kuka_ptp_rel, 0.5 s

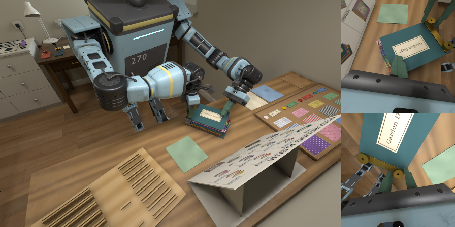R joints 103 16 -94 99 82 -85 -154, 437 -18 74, 0 0 -100, 84 -55 0, 31. L joints 67 25 -39 79 -96 84 -75, 549 99 67, -5 -69 -72, -96 25 -17, 0. Torso joints 457. Base. Camera 803 -449 600, -55 47 -69, 67 74 -3

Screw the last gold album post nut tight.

R: PTP_REL {A1 -1.53, A2 -0.02, A3 1.86, A4 -0.02, A5 -1.25, A6 -1.93, A7 48.81}
R: GRIP(0.3)
L: PTP_REL {A1 0.02, A2 0.02, A3 0.01, A4 0.09, A5 0.00, A6 0.01, A7 0.06}
